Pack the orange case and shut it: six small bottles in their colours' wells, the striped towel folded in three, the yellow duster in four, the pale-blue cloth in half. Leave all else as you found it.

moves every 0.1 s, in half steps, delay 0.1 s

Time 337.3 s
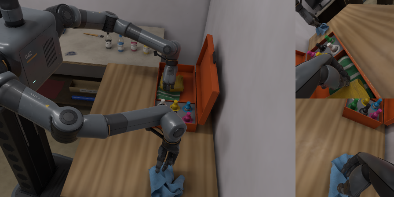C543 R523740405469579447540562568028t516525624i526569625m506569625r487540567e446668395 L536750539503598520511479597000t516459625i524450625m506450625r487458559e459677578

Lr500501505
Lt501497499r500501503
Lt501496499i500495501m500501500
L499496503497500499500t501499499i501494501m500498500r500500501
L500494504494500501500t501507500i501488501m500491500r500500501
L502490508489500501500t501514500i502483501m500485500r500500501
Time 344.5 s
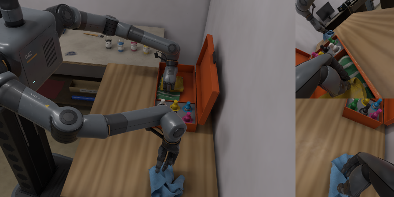C543 R523740405469579447540562568028t516525624i526569625m506569625r487540567e446669395 L537755539500600502512498599000t516467623i524452624m506454624r487459558e460680575

L499488494508500498500r500499499
L500490496506500499500
L501494497504500500500
hold
hold
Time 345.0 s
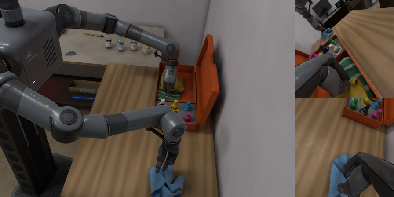C543 R523740405469579447540562568028t516525624i526569625m506569625r487540567e446669395 L537752538501600509512491599000t516467623i524452624m506454624r486457557e460679576

hold
L498496497
L499494494
L500494491502500499500
L500494488
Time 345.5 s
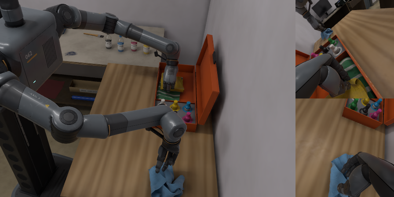C543 R523740405469579447540562568028t516525624i526569625m506569625r487540567e446669395 L537751537501600509512491599000t516467623i524452624m506454624r486457556e460678576

L499492487503500501500
L499490487503500501500
L499492487504500500500
L499492487
L499490487502500499500
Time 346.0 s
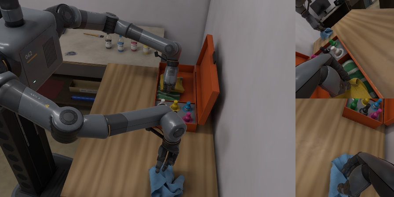C543 R523740405469579447540562568028t516525624i526569625m506569625r487540567e446669395 L537749533501599512512488599000t516467623i524452624m506454624r486457556e460678576

L499492487502500499500
L499494489
L499494494
L501496497
hold
